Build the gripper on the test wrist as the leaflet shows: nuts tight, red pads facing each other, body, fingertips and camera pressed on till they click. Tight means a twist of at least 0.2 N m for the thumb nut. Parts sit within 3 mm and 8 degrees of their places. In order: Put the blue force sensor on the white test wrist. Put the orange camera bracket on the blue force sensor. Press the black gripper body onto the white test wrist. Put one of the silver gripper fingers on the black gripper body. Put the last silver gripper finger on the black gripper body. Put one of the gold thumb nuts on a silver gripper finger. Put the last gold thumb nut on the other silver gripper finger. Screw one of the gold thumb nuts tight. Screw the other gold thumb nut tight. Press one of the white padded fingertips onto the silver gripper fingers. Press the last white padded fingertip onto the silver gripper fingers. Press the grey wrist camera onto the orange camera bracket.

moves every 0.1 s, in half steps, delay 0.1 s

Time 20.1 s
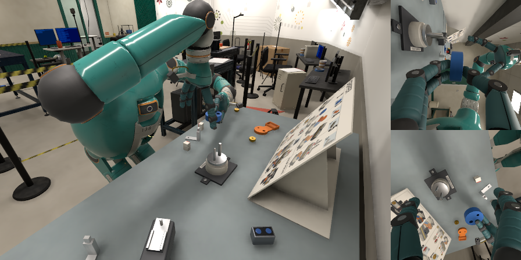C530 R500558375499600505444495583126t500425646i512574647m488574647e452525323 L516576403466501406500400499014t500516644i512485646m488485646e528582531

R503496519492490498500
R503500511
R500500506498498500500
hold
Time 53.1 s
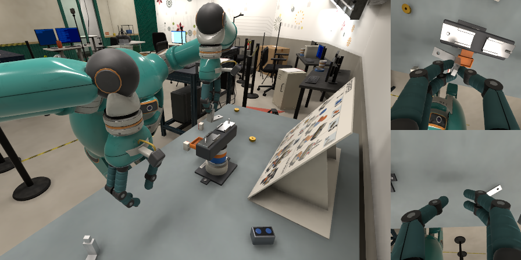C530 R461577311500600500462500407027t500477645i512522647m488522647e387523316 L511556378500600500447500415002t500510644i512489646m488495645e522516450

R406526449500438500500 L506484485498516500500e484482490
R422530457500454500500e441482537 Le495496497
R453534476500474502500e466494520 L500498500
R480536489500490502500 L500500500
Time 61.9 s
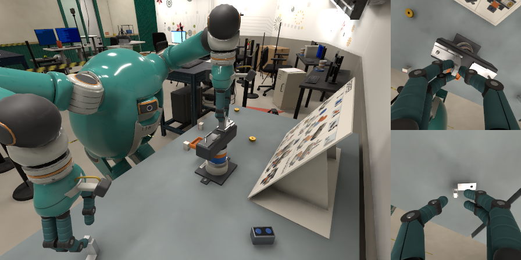C530 R444587302500600500498500400028t500477645i512522647m488522647e373519324 L518561371503600506479506402007t500513645i512487646m488492646e516517441

Li500497500
Lt500501500i500499500
hold
Lm500496500
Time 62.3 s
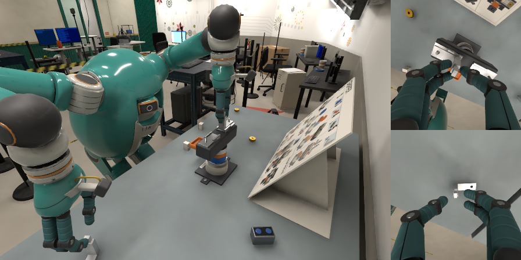C530 R444587302500600500498500400028t500477645i512522647m488522647e373519324 L518561371503600506479506402012t500516645i512485646m488488646e516517441

Lt500501500i500499500m500496501
Lm500496501
hold
R500502500
R498512500 Lm500499500
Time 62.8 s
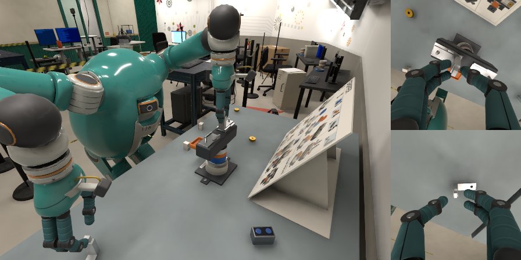C530 R444587302500600500498500400028t500477645i512522647m488522647e373519324 L518561371503600506479506402015t500517645i512484646m488485646e516517441

R496524499500502500500
R497530497
R499534498t500504500i500496500m500496500
R500530500t500505500i500495500m500495500
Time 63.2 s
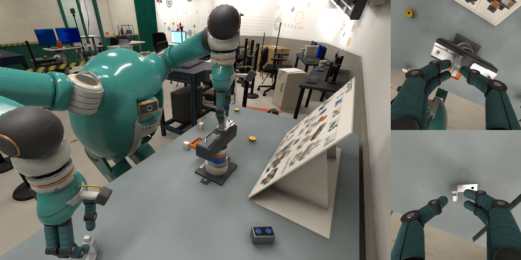C530 R443593301500600500497500400026t500478645i512521647m488521647e374519323 L518561371503600506479506402016t500517645i512484646m488484646e516517441

R500522500t500505500i500495500m500495500
R500512500t500505500i500495500m500495500 Lt500501500
Rt500505500i500495500m500495500
Rt500505500i500495500m500495500
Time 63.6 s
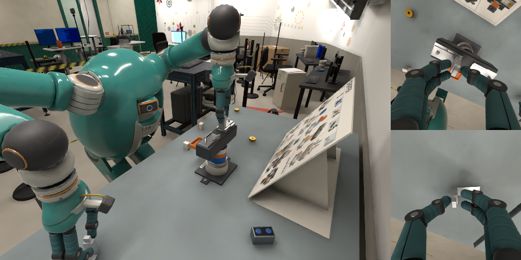C530 R443596301500600500497500400014t500484645i512515647m488515647e374519323 L518561371503600506479506402016t500517645i512484646m488484646e516517441

Rt500505500i500495500m500495500
Rt500502500i500495500m500495500
Rt500503499i500497499m500498499
Rt500508496i500494497m500494497
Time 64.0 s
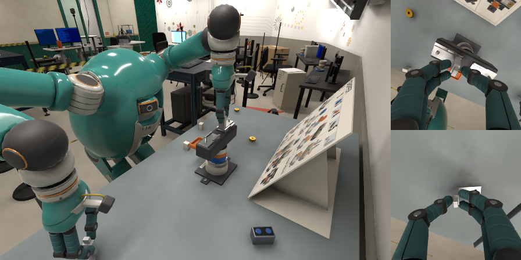C530 R443596301500600500497500400009t500486646i512512647m488512647e374519323 L518561371503600506479506402017t500517645i512484646m488484646e516517441

Rt500514493i500491495m500491495
R500498502t500514493i500490495m500490495 L500496500
R501482504i500490496m500489496 L500476500
R507462512500502500500t500509497i500493498m500492498 L499452504
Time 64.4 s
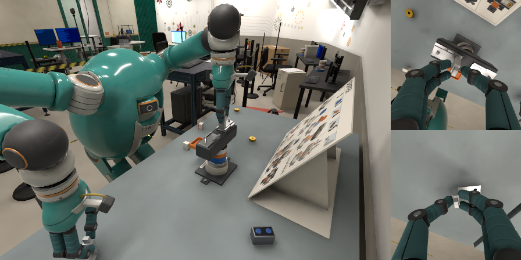C530 R443594302500600500497500400006t500488645i512512646m488512646e374519323 L518559371503600506479507402017t500517645i512484646m488484646e515516441

R521452538500506500500 L505430520
R537450567500510500500m500492497 L514424543498502500500t500505500i500495500m500495500e503446536
R545454584500514500500 L523462572t500511500i500489500m500489500e539460574
R546458588500516500500t500510496i500492497m500491496 L530508594500504500500e567488602
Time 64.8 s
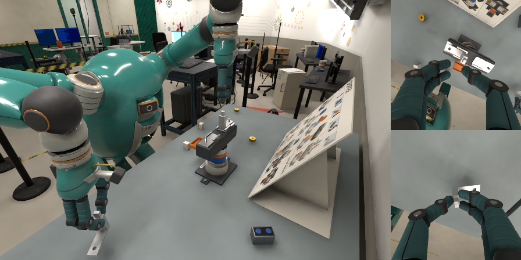C530 R450584314500600500490500401007t500488645i512512647m488512647e376519322 L521546380504600505479506402026t500522645i512480646m488480646e517507449

R547460590500520500500 L535536606500506502500
R549458591502522500500t500509496m500492497 L536544608
R553458590502524500500t500510495m500491496 L536548610500504502500
R560458588500524500500t500512495i500490496m500490496 L534548610500508502500
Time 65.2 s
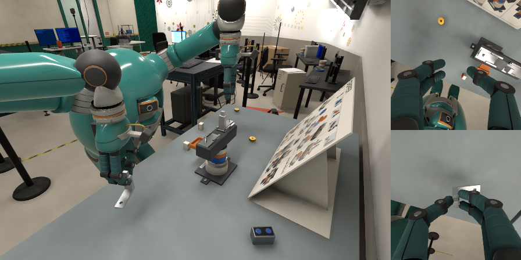C530 R460575334500600500474500403007t500488645i512512647m488512647e389523315 L528555404503600504475504403038t500528645i512473646m488473647e532510474

R570458582500526500500t500511495i500491496e622526467 L534548610499508504500
R576458575502526500500t500509496i500492497m500492497e633518480 L536548610499506504500
R584458569502524500500t500510496m500491497e637508496 L536548610500506502500
R587458563500524500500t500509496i500493497m500492497 L534548608500508502500
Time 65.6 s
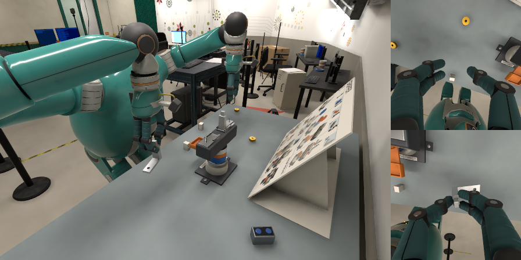C530 R479565352500600500455500411007t500488645i512512647m488512647e417528310 L537567431502600502469503405038t500528645i512473646m488473647e537517500

R588460560500522500500 L534548608500508502500e490526613
R589460556500520498500e607472535 L536546608498506501500e477522614
R582464550500516498500e584456542 L534548610498506501500e468520609
R569468544499514498500i500492497m500491496e570460542 L534548610500506502500
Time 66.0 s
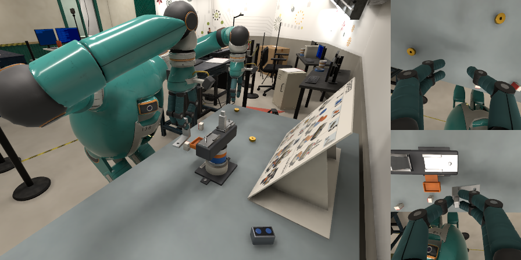C530 R497556364500600500443500418007t500488645i512512646m488512647e441522317 L544578455501600500464501407038t500528645i512473646m488473647e533523525

R553474534498510500500t500511496i500491497m500490496e549466535 L534548608500506502500
R540484522500506500500t500509496i500493497m500492496e530470528 L534550608500506502500
R522490512e513480516 L531548599500504500500
Rm500492497 L526548583500502500500
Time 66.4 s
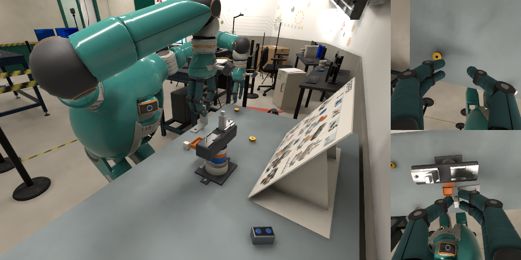C530 R504553368500600499440499420007t500488645i512512646m488512646e449516324 L550587475500600500461500408038t500528645i512473646m488473647e523527544

R500498500 L518546552
L508546525500502500500
L504528507
L500510500
